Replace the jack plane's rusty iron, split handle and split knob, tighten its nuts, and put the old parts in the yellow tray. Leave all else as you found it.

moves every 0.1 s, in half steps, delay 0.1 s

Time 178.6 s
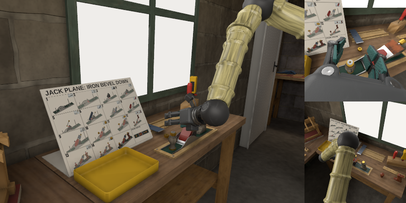C514 R527570462460545580592521534063e603459479

R510506525460552493500e514528557
R512508525467556491500e507534543
R514510525473558490500e501538532
R516512523479558488500e494542522
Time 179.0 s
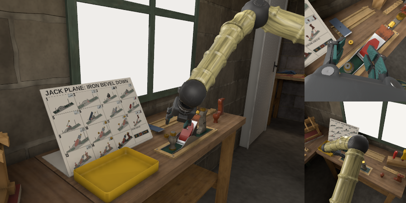C514 R530572468499570572597518483063e606466494

R519510520485558487500e491542513
R519510516493550485500e488538503
R519510514497540486500e487518487
R515508507499532488500e488500475
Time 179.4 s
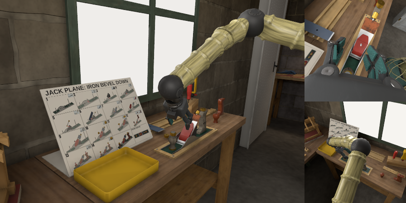C514 R534574472529573561587508450063e605473495

R514506503499522490500e489502481
R512504501501516492500e491502485
R510504503501510492500e493502487
R506502500e497498492
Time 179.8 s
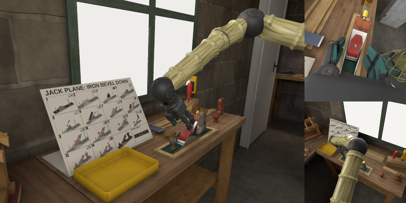C514 R537576473543571555578501437063e602473492

R502500498500502498500e498500496
Re500498498
hold
R500500500500500500494
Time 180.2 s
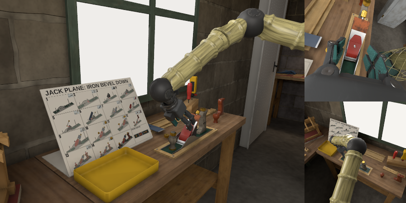C514 R537576473545570555577500436063e602473490

R504506504500500502500
R507512509
R515520515500498502500
R519526520
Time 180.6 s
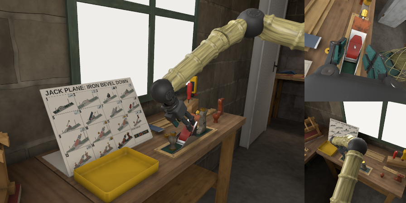C514 R538578474545571555577501436057e602473491

R517524519502500502500
R513520517
R509514511
R508510507
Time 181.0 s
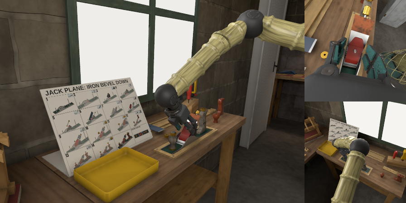C514 R541583478544571555577502436057e603474494

hold
hold
R500498500500500500476
hold
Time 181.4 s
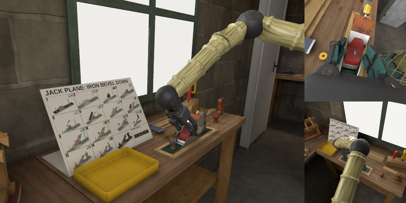C514 R542584479544571555577502436057e604475495

hold
hold
hold
hold
R496492494e500502500
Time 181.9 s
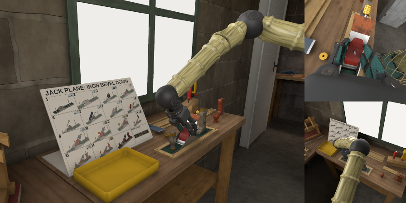C514 R542584479544571555577502436043e604475495

R491484487e498500496
R485478481
R484474479
R479476482496500502500
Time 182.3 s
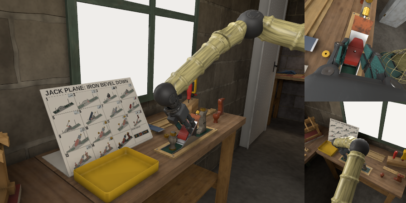C514 R539580476544571555577502436043e603474493

R475478492492500505500
R471480516483500515500
R467482536474500522500e539492565
R469482560464500529500e564494599
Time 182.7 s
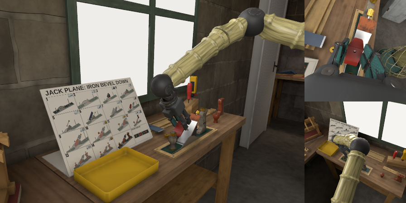C514 R533576478537581546577501436043e607472499

R476486580457500535500
R491502594453500538500e601488620
R502522596453500538500e602486606
R515550587461500533500e591514597
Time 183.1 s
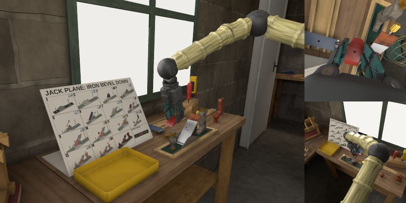C514 R530576494516597520577500436043e621471517

R522572574470500524500
R522580552481500515500
R516570529489500509500
R509548509
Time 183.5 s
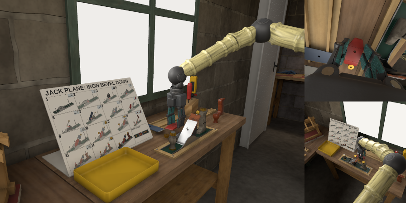C514 R533591508502600501577499436043e635477534

R504528498e500520506
R500518496
R500514500
R500508500
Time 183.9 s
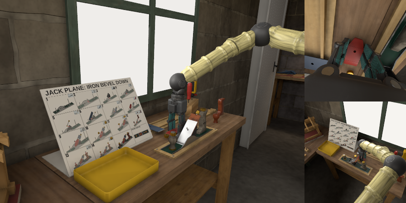C514 R534597509500600500577500436043e636482536

R502508500500500500500
hold
hold
R502508500498500498510
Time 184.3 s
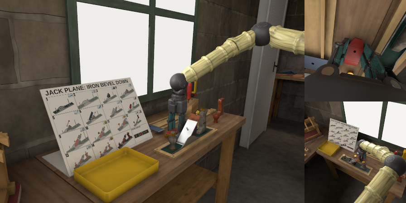C514 R534597509500600501577501436043e636481536

R502508500498500498509
R500506500
hold
hold
hold
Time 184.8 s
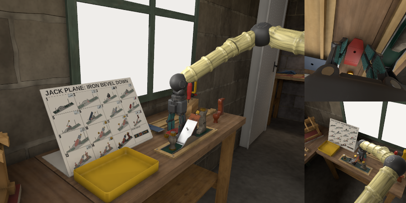C514 R534597509500600500577500436052e636482536

R500494500
R500478500500500500515
R494450500502500498500
R490426497506500494500e493464483
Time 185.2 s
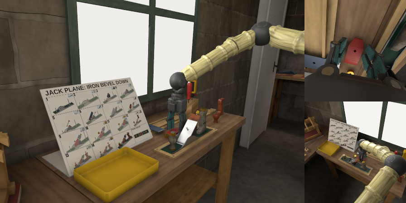C514 R533592509501600501577500436068e636479536

R487404485517500485500e475450462
R489392467526500476500e455432434
R503396442537498469500e439422409
R520410421543498465500e430424390
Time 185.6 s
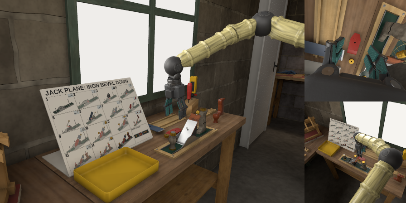C514 R532574505512598514577500436068e632470528

R533434412543500463500e429440386
R537460417541500465500e432458388
R533486436534500473500e445478409
R528502456526500478500e457498434
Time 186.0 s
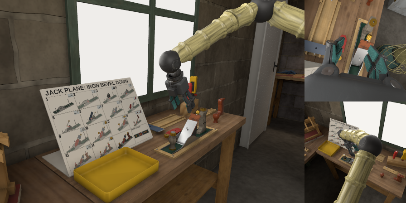C514 R539562487534584542577500437068e618457506

R524514472517500483500e466508453
R520522481515500487500e471512462
R515524489513500489500
R511522493509500491500
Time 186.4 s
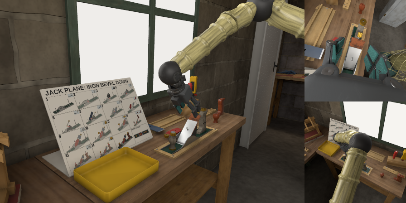C514 R544566482543573554577500437068e610458493

R506512496
hold
hold
R500500500
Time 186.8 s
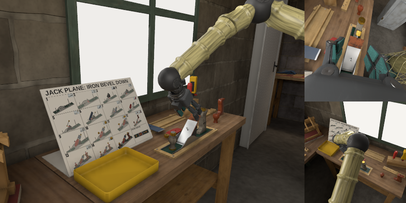C514 R544567482545571555577500437068e609459492

R500502500500500500494
R504506504
R509510509
R515518517500502502500
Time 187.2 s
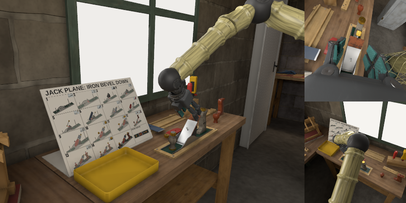C514 R545568482545571555577500437062e609459492

R518526521
R517526519
R513522515e505510516
R511514511e503508514
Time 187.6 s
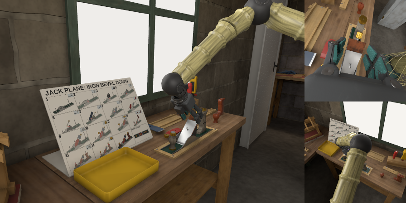C514 R549574487545571554577500436062e610461496

R508510507e501506508
R504504502
hold
hold
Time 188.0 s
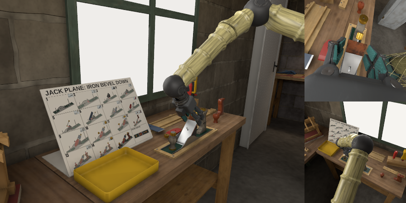C514 R550576488545571554577500436062e610461497

R500500500500500500478
hold
hold
hold
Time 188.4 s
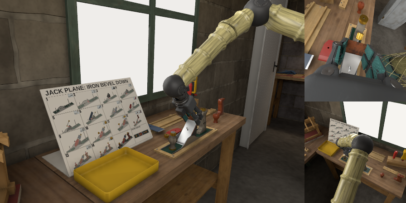C514 R550576488545571554577500436049e610461497

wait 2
R496492494
R491484487
R485476481
R484472479
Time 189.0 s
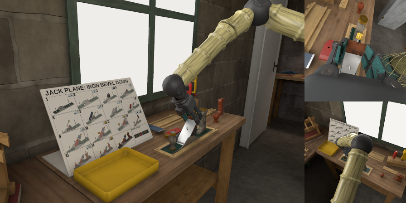C514 R549574487545571554577500436049e610461496

R484470479
R485466481e501488490
R489448487e508478497
R494430494500500502500e518466501
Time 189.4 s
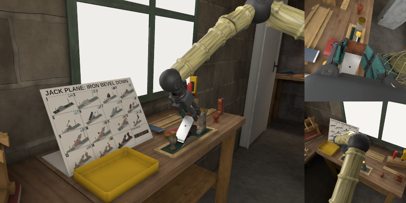C514 R545567482545571554577500436049e610457493

R494424494496500504500e526460506
R491430489494500506500e523466508
R485448487493500508500
R481470484494500506500
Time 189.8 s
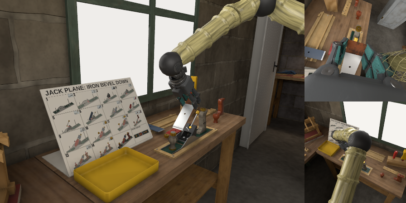C514 R544553481543573553577501436049e614451494

R470480476489500507500
R453482462487500511500
R434490445483500515500e481518482
R417504429479500518500e470532478
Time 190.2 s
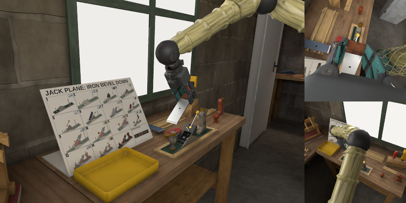C514 R535548474537581546577500436049e612451491

R406520424476500520500e458542469
R402532422476500520500e457548465
R404542420478500520500e455556460
R408548423478500520500e457560461
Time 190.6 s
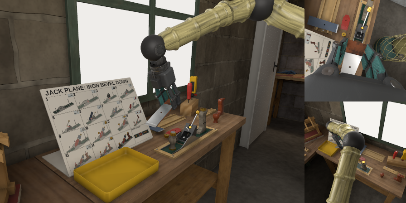C514 R517552460528590533577500436049e605459485

R410556425478498520500e459566463
R411560427478498520500
R415564431479500518500
R421568436479500518500
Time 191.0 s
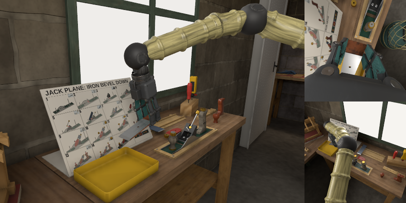C514 R498563443516597518577499436049e596473476

R436564445482500519500
R453556460487500515500
R472540476489500511500
R483528487491500509500e497528510
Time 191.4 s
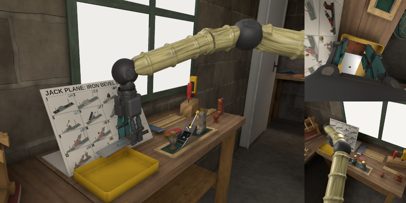C514 R484577432506600506577499436049e590487467

R490522493493500508500
R494520496494500506500
R498512496
hold
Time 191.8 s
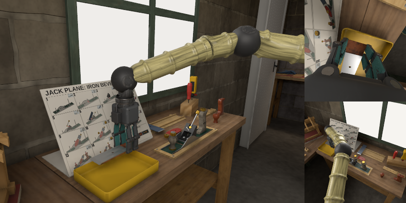C514 R481584429501600500577499436049e589493468

hold
hold
R500498500498500502500
hold
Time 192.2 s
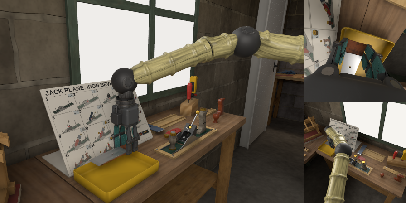C514 R481584429501600500577499436049e589493468

R502504498
R506514496
R506532496
R506546498
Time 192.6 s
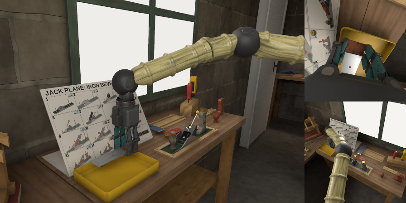C514 R481586429500600500577499436049e589493469

R504546498
R502534498
R500518498
R500512498
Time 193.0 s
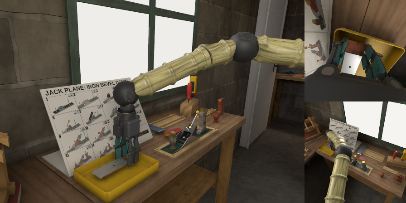C514 R482595429501600500577499436049e589498468

R500508500
hold
hold
hold
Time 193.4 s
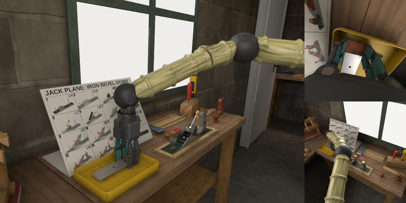C514 R482596429500600500577500436049e588498468

R502502500
R502502500500500498510
R502500500500500498509
hold
hold
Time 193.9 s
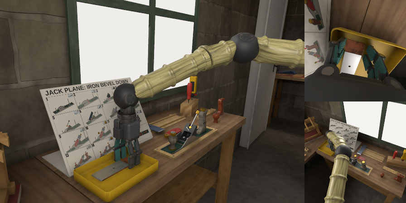C514 R482596429500600500577500436058e588498467

R500500498
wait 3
R500488500
R500474500500500500507
R500454500e505476508
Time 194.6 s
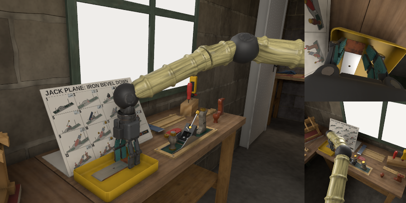C514 R482595429500600500577500436058e589497468

R502444500e509474515
R506454506e509472515
R509468513500504500500e509476519
R516468523500514500500
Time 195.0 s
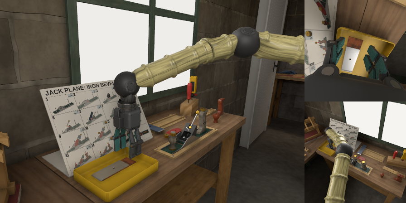C514 R483585430500600500577500436065e590491471

R529462538500524500500
R541452563500538500500
R554448580500548498500
R559452595500556498500e554440584
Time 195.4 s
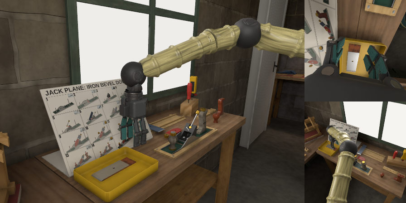C514 R488578438499600500564501423065e595482480

R560458605500560498500
R558466611498560498500
R553472614500562498500e559458571
R549478616500564498500e555468566
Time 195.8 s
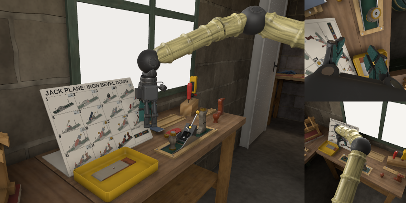C514 R502568463500600499520500402065e610467501

R541486620500564498500e552476558
R529494623500562498500e542490549
R519502618502558498500e531500539
R506508599502548498500e518508525
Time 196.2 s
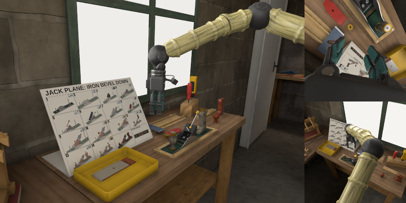C514 R509565489500600499473499404065e620464513

R498512578502538498500
R492512552502524500500
R489510535502516500500
R485512537500516500500
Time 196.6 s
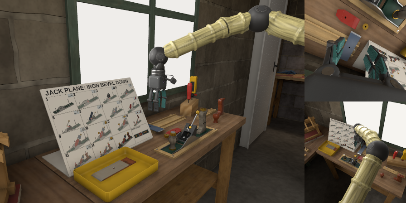C514 R509568504500600500451500413065e621466515

R474520548500520500500
R453538559502520500500
R435548563502516500500e446584470
R430550551500510500500e443598461
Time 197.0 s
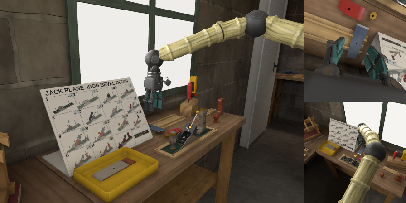C514 R501574516501600500438500421065e612479511

R435544535e446594452
R452530518e459572457
R471516510
R488506503
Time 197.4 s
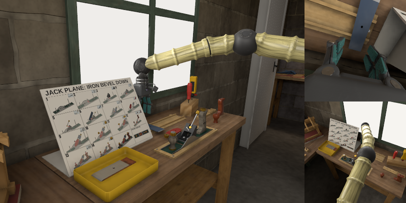C514 R489582523501600499436500423065e603496502

R496502500
hold
hold
hold
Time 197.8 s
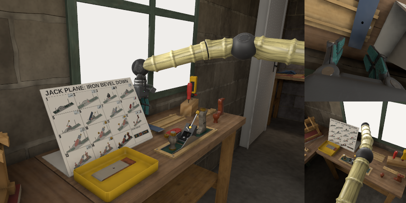C514 R488583524500600499436500423065e602497501

hold
R500498498
R500496496
hold
hold
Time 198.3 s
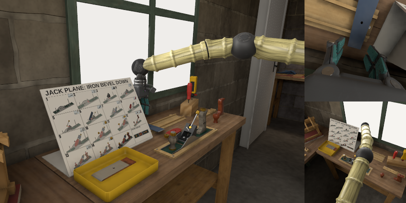C514 R488582523500600500436500423065e603496501

hold
R500508500500500500492
R500516500
R502530498
R502542498
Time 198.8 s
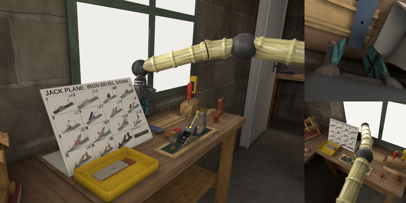C514 R488584523500600500436500423057e602497501

R502544498
R500534498
R500520500
R502514500
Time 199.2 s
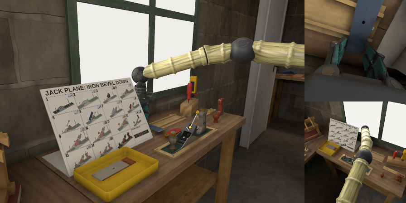C514 R488593523500600499436500423057e601502500

hold
hold
hold
R500498498502500500482
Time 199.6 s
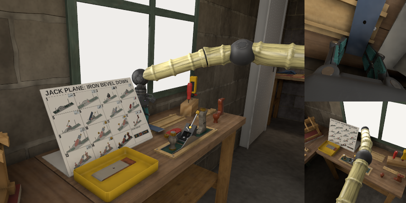C514 R488595523500600499436500423057e601503500

hold
hold
hold
hold
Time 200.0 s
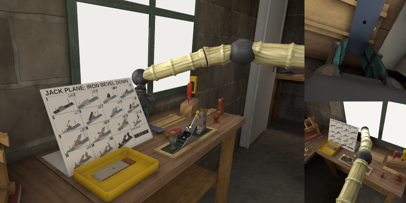C514 R488595523500600500436500423049e601503500

hold
R500488500
R500474500
R502456498500502500500
R506448494498504500500
